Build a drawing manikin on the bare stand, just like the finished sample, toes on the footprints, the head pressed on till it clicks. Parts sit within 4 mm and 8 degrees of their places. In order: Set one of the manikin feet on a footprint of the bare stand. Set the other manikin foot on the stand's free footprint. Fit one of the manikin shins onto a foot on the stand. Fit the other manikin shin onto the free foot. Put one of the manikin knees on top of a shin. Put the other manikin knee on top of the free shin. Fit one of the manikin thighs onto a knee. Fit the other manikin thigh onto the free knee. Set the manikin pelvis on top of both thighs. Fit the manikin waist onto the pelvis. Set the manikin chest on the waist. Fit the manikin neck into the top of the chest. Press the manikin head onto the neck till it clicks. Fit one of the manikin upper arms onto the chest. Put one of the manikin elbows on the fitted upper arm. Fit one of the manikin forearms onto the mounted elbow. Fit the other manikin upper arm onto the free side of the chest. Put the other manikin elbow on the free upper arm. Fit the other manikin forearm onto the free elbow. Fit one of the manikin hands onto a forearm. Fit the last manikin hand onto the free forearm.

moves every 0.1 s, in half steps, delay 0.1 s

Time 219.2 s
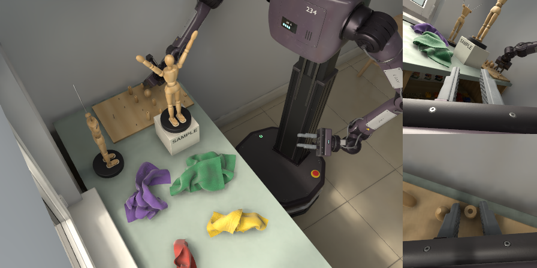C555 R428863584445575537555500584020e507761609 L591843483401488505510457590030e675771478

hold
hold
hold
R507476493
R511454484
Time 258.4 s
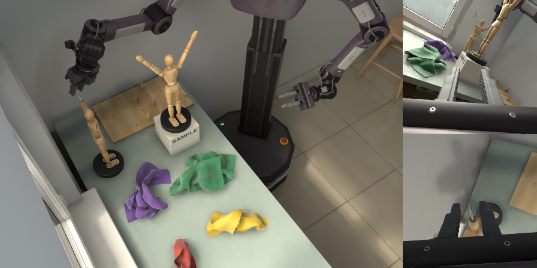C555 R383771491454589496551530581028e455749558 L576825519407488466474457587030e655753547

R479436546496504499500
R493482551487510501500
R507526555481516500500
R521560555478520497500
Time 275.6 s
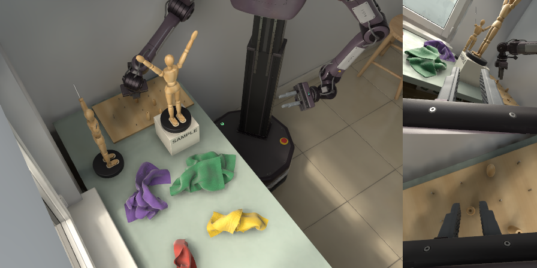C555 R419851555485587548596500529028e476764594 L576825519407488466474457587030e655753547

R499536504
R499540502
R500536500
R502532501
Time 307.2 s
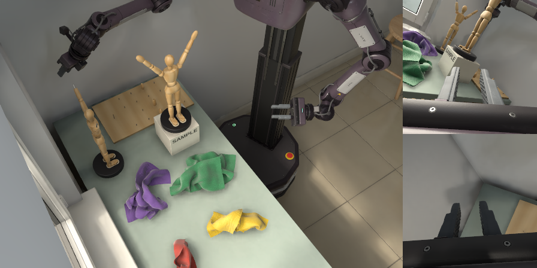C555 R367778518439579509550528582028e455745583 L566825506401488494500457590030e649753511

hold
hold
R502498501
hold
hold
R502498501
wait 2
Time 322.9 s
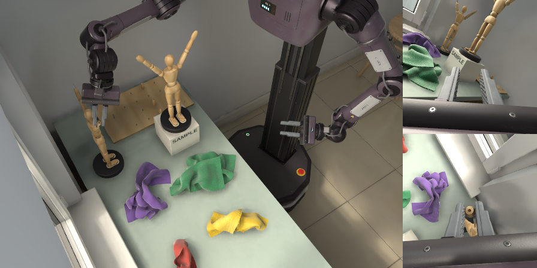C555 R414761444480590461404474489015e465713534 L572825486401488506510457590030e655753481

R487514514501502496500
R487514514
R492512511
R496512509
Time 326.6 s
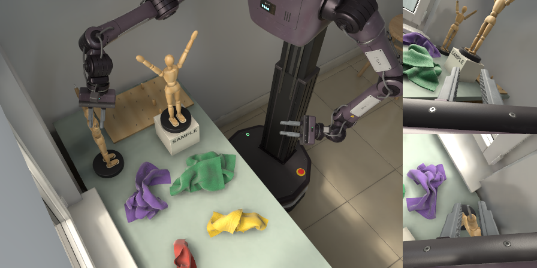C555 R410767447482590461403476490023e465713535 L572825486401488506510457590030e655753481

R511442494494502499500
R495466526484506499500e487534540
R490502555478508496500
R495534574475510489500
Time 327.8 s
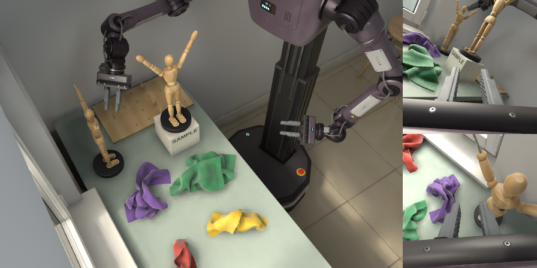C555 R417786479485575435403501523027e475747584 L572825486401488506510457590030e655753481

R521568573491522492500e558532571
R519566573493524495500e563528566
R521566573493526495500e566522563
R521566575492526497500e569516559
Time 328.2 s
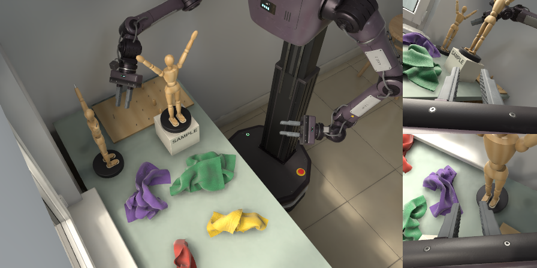C555 R421799493480572433408509537027e485752596 L572825486401488506510457590030e655753481

R519566577494526501500e571512556
R517564576497526504500e571510547
R518564579497526504500e572508541
R520562579497526506500e573506536
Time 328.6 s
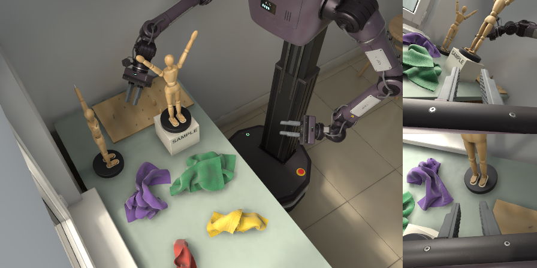C555 R425816512465569436418511557027e505755610 L572825486401488506510457590030e655753481

R520562581501526508500e572504527
R522562579502526511500
R524562580502526511500
R530562579503526509500
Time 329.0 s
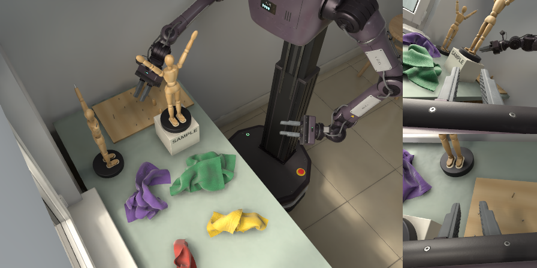C555 R430830530449566445431507572027e520756615 L572825486401488506510457590030e655753481

R534562573503524507500
R535564567505522507500e553508489
R529562552505516505500e540512481
R519550530504510503500
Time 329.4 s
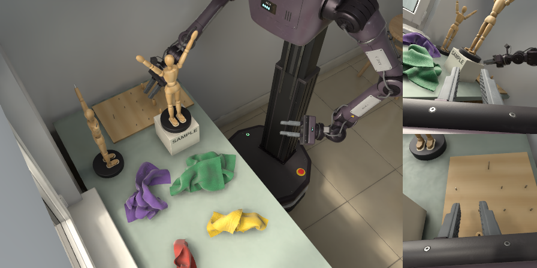C555 R437844546437565457444501583027e531757614 L572825486401488506510457590030e655753481

R508530512
R504514503500502500500
hold
hold
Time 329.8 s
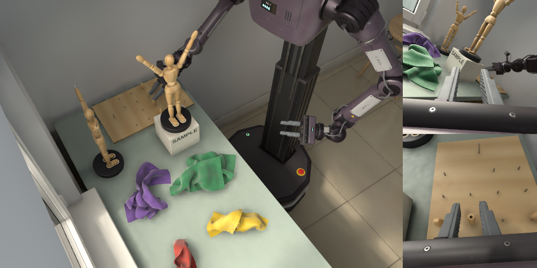C555 R439850548435564459447500585027e532759612 L572825486401488506510457590030e655753481

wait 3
R500500500
hold
hold
R500498500
hold
R500502500
R500518500
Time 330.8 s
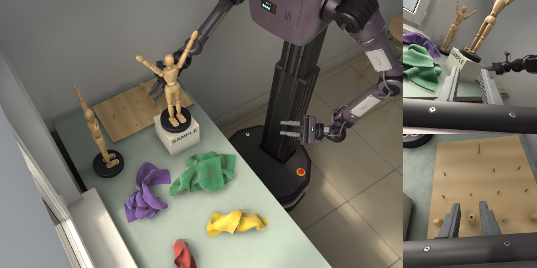C555 R438850548435564459447500585027e531759612 L572825486401488506510457590030e655753481

R498536500
R498540498e479512480
R500538500e474508485
R500532502e478508486
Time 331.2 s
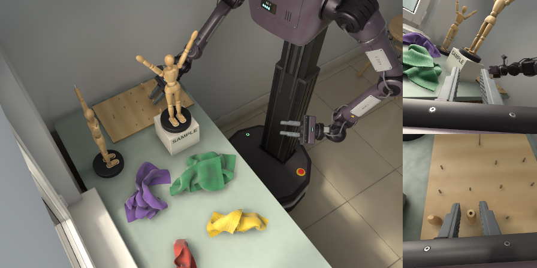C555 R438858548435564459447500585027e529761609 L572825486401488506510457590030e655753481

R502526502
R502516500
hold
hold
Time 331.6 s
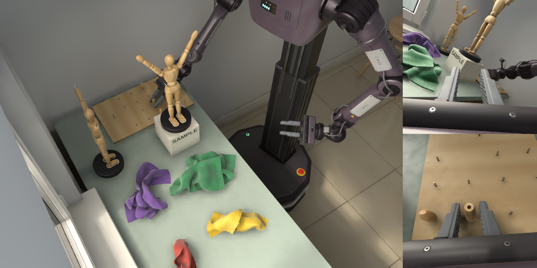C555 R438863548435564459447500585027e525762605 L572825486401488506510457590030e655753481

R502498500500500500481
hold
hold
hold
hold
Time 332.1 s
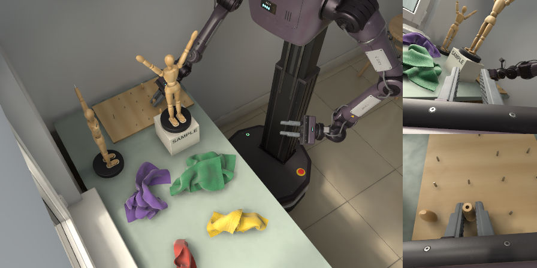C555 R438863548435564459447500585015e525762606 L572825486401488506510457590030e655753481

hold
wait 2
R502478500
R500454500
R500430498
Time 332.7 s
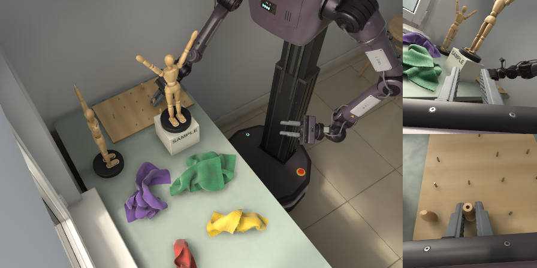C555 R438859548435565460447500585015e527760609 L572825486401488506510457590030e655753481

R498418489499496496500
R487422461496486489500
R476434431493476484500e455488514
R470436419492474486500
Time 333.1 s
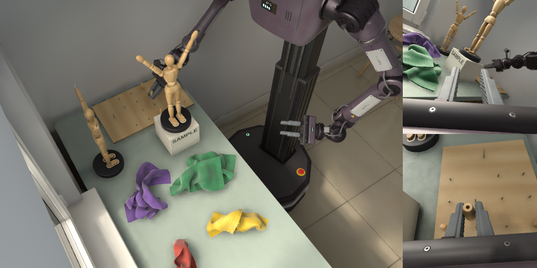C555 R436843542442567454441505581015e523756616 L572825486401488506510457590030e655753481

R472432420494474491500
R473426422495476495500
R475422424496478497500
R477420427498476500500
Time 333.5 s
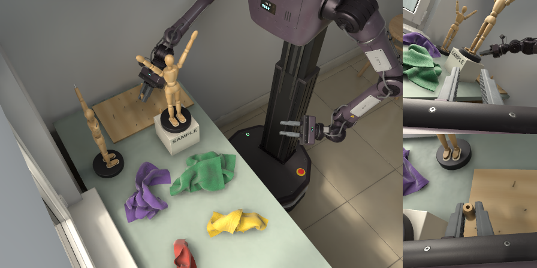C555 R430828524456568441428512568015e509754615 L572825486401488506510457590030e655753481

R476420429500476500500e440494473
R474422428502476502500e437496464
R475424426503474505500e430492459
R477426427505474505500e427488452
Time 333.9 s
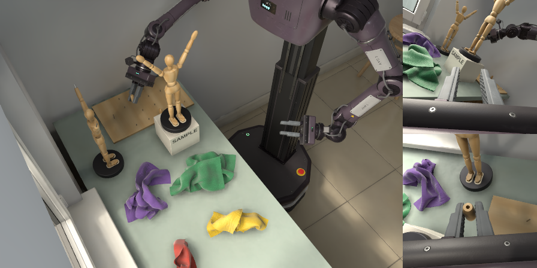C555 R424812509465568435417511555015e499753610 L572825486401488506510457590030e655753481

R474424428507474505500e427484442
R474424428511474508500e429480434
R476426429511476508500e432476427
R479424427512476510500e435472421
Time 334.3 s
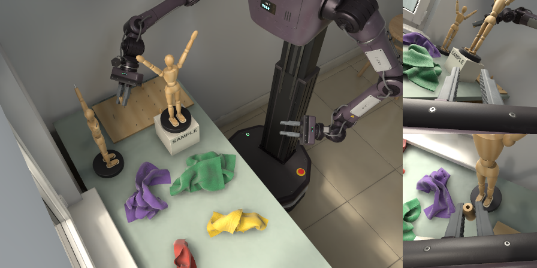C555 R418794491476571433407503536015e479748594 L572825486401488506510457590030e655753481

R481424427514476513500e440466414
R480422429516476513500e445460409
R483422428516478513500
R487422428518480515500
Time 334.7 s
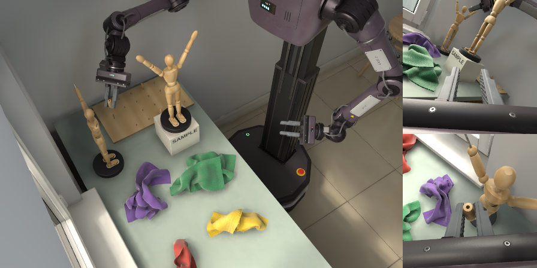C555 R412778474482576438402491518015e467739574 L572825486401488506510457590030e655753481

R489422427519482518500
R493426424520482516500
R498434420522484514500
R505452416526488513500
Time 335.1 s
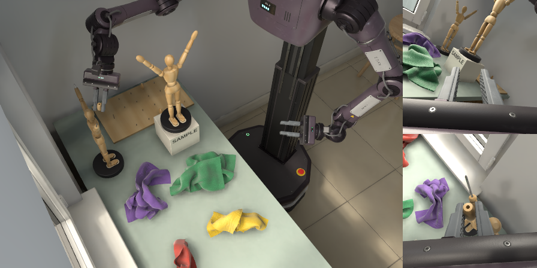C555 R410764460481582446402479503015e462728558 L572825486401488506510457590030e655753481

R513472419527490509500
R512498443519494506500
R509518471509498504500
R505518495
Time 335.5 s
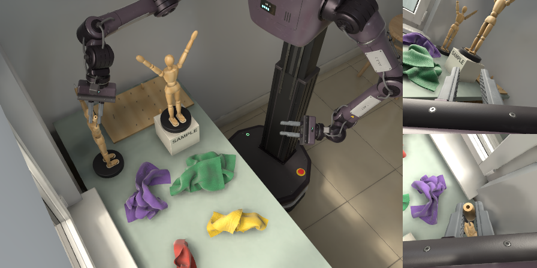C555 R412758442479589460404474491015e465710534 L572825485401488506510457590030e655753481

R501506504
hold
hold
hold
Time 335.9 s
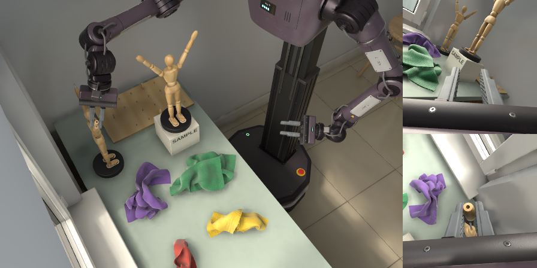C555 R412760442479590461404473491015e466710532 L572825486401488506510457590030e655753481

hold
R504496501
R506496503
hold
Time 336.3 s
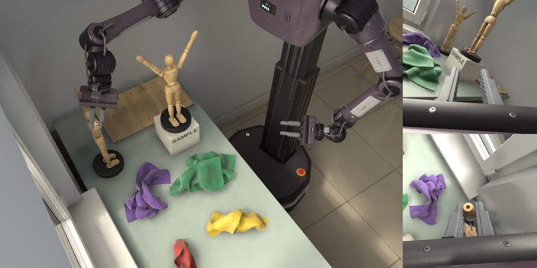C555 R412760441479590461404473491015e466710532 L572825485401488506510457590030e655753481

hold
hold
hold
R500508510501500496500
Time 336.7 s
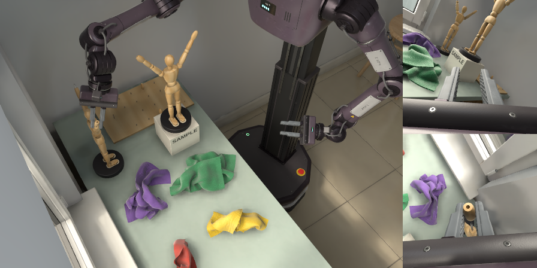C555 R412760441479590461404473491015e466710532 L572825486401488506510457590030e655753481

R497516518501502494500
R497516518
R497516516500502498500
R498512512
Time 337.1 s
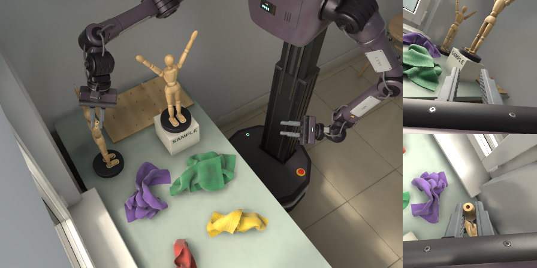C555 R411764444481590462403476492015e465711533 L572825486401488506510457590030e655753481

R498510510
R498508510
R499508508
R499508508
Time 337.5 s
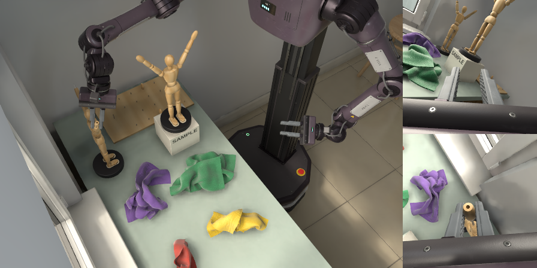C555 R410766445481590462403476492015e465712534 L572825485401488506510457590030e655753481

R501506508
R501502506
hold
hold
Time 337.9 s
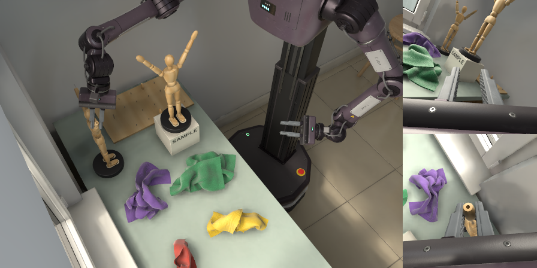C555 R410768446481590462403476492015e465713535 L572825486401488506510457590030e655753481

hold
hold
hold
R503498507
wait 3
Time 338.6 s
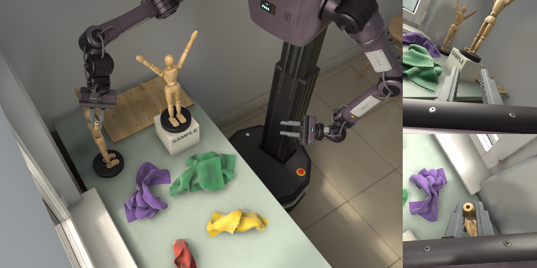C555 R410768446481590462403476492015e465713535 L572825486401488506510457590030e655753481

R496514511
R493528519
R490536523
R488534522
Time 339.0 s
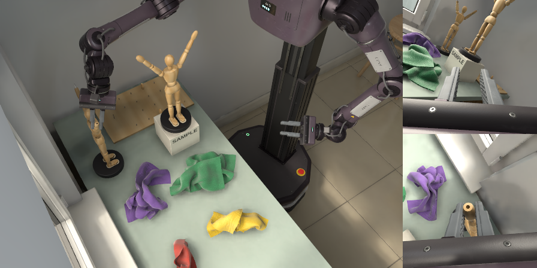C555 R409772449481591462403476492015e464715537 L572825485401488506510457590030e655753481

R493526519
R498514512
R501504506
hold
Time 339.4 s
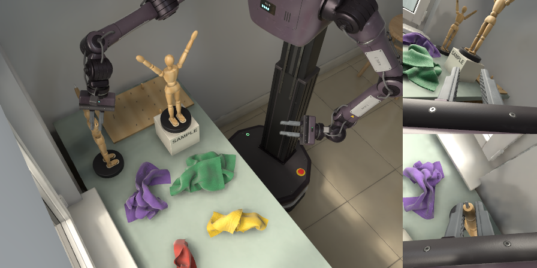C555 R407777451481590462403476492015e464718539 L572825486401488506510457590030e655753481

hold
R502498502500500500510
R502498502500500500508
hold
hold
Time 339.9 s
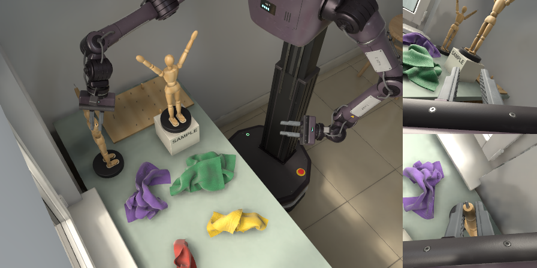C555 R407777451481591462403476492023e464718539 L572825486401488506510457590030e655753481

R504496501
R509480494
R515460484
R523436472
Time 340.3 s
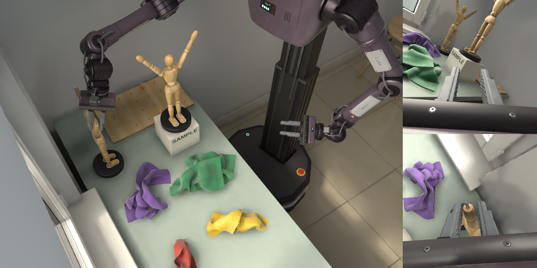C555 R407776451481591462403476492023e464717539 L572825486401488506510457590030e655753481

R531422463498500498500e514462458
R534436468497500493500
R536464480492500486500
R538496493487502479500
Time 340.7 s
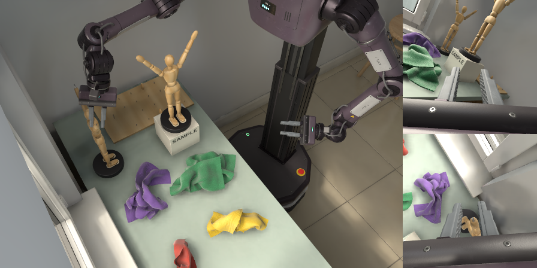C555 R413762443483590461403478492023e466711533 L572825485401488506510457590030e655753481

R541522499485504473500
R540538505483508471500
R535540506481510470500
R533540510483514471500
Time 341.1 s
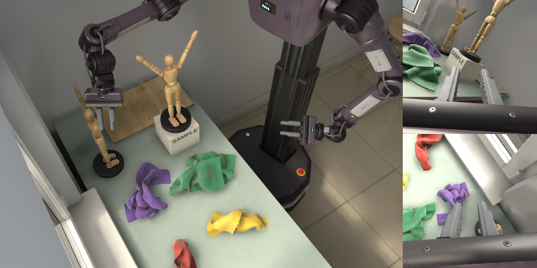C555 R422766442500587450400499498023e466719536 L572825486401488506510457590030e655753481

R528538511485516471503
R526536513487516471500
R521534518489518472500
R516534521489520472500
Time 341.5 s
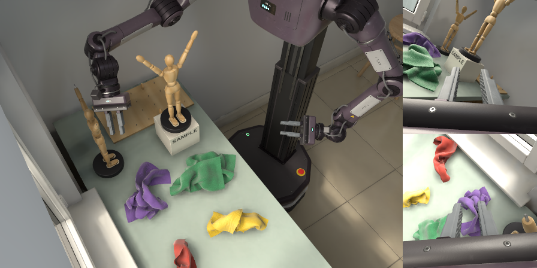C555 R427774443511580441402519508023e467726541 L572825486401488506510457590030e655753481

R514536523491522472500
R512536524491522472500
R511536526492522474500
R507538528494524475500
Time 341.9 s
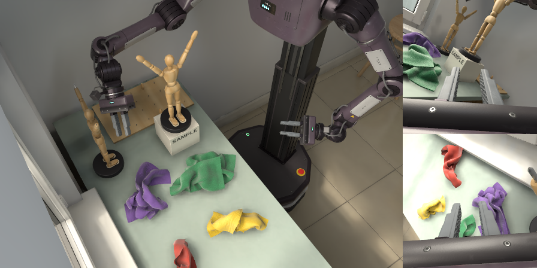C555 R430783449518571432413543523026e471738549 L572825486401488506510457590030e655753481

R505540529494526475500
R502542533496526477500
R500544536498528477500
R495544538500530480500e528536525
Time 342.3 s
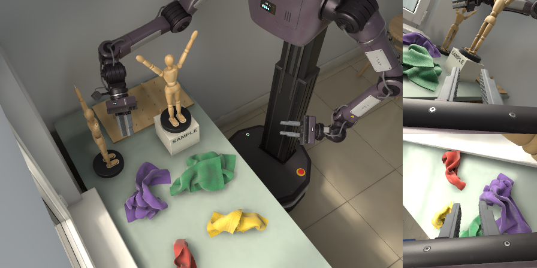C555 R431792454517566427426558535026e474744554 L572825486401488506510457590030e655753481

R495546540502530480500e530536526
R492550543503530482500e528532527
R489550547505530485500
R488550547505532485500
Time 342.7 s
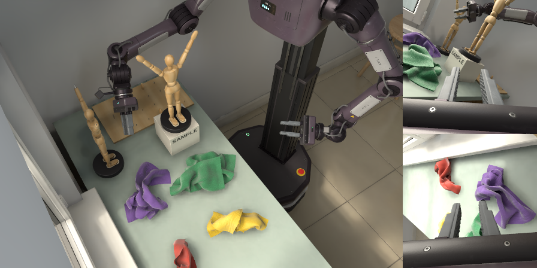C555 R429804464509565425449568553026e482754563 L572825486401488506510457590030e655753481

R487552550507532485500
R484552554508532487500
R484552556510534488500
R483552558510534490500
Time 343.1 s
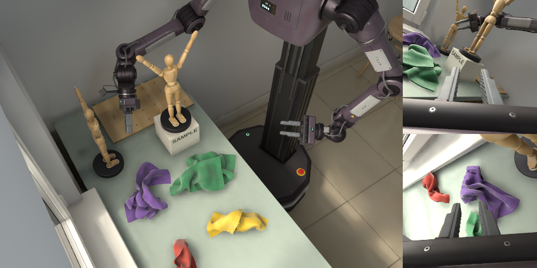C555 R426814474499568427469569565026e487758568 L572825486401488506510457590030e655753481

R483552562512532492500
R482550566516532493500e525514519
R482548566516532493500e523512516
R482548568518530493500e519508518
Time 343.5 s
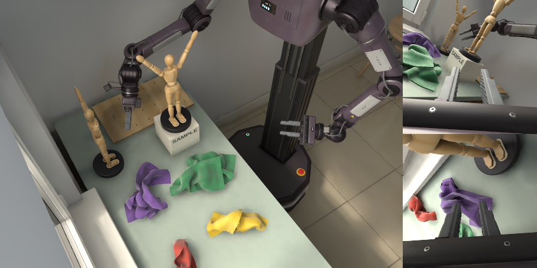C555 R421826488487576436492564577026e493761574 L572825486401488506510457590030e655753481

R481546572519530495500
R483542574519530495500
R484540576521530498500
R483536580523530498500
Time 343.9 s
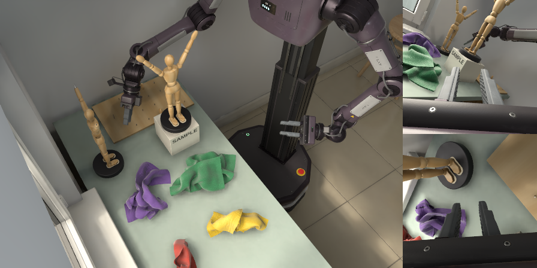C555 R417838505476585453517551584026e497763580 L572825486401488506510457590030e655753481

R486534579523528498500
R488526567520522500500
R492518553516516501500
R495506530508510499500
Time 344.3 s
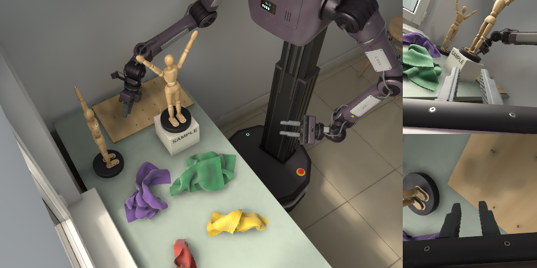C555 R413845521470591472534537587026e498763584 L572825486401488506510457590030e655753481

Re503502494
hold
hold
hold
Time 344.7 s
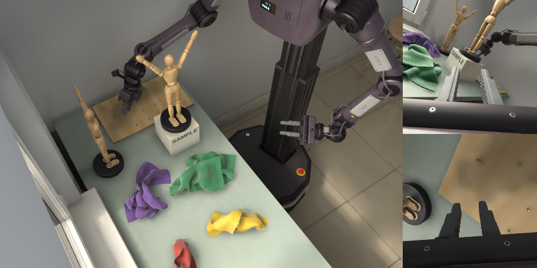C555 R413845524470592475536535586026e498763583 L572825486401488506510457590030e655753481

hold
R502500500
R500500498
hold
hold
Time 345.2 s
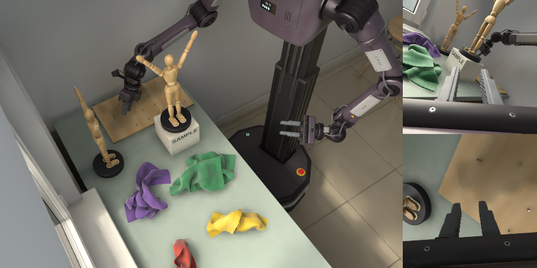C555 R413846523470592475536535586026e498763583 L572825486401488506510457590030e655753481

hold
B499497505
B497488519
B495478534
B493473541
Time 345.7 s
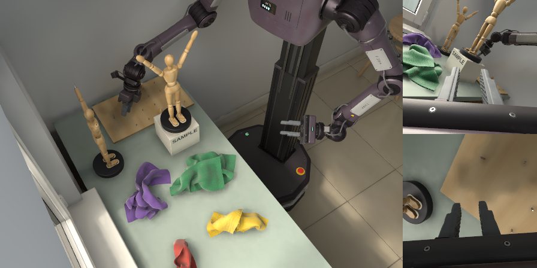C555 R413845520470592475534535587026e496763583 L573825486401488503508457590030e655753484

R496502509500500500500 B494476535
R499500504 B496486520
hold
hold
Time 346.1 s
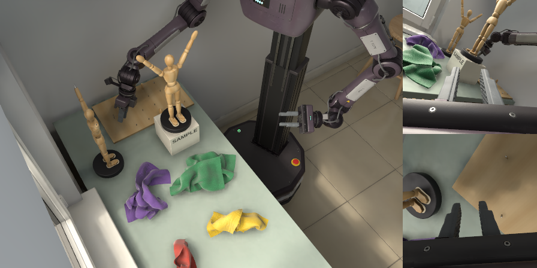C555 R409846514473592472525535590026e487763582 L572825496401489493499458591030e656753501

hold
hold
hold
hold
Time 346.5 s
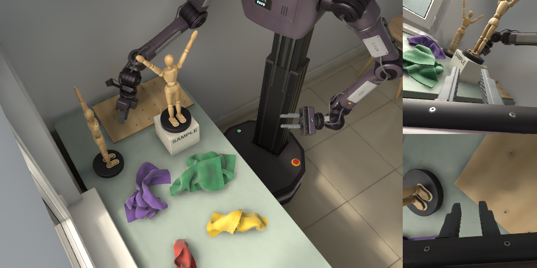C555 R411845512473592472525534590026e488763582 L573825494401488493499457590030e656753500

hold
R502498501
hold
R502498501
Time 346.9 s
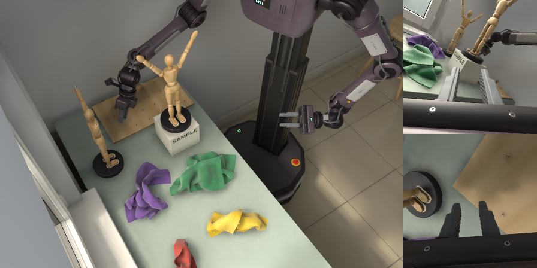C555 R410846513473592472525535590026e488763582 L573825495401488493499457590030e656753500

R497502516504504501500
R493508537510510503500
R488512557516518503500
R486514571522522505500
